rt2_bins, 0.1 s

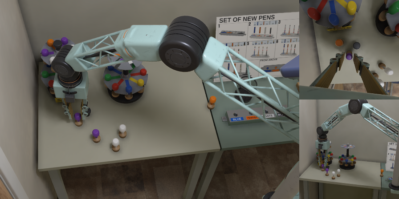R 509 858 860, 0 0 -100, -19 -98 0, 40. Camera -424 761 2296, 55 -12 -82, -15 -99 5

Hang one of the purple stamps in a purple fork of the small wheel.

0 128 128 128 128 128 128 216
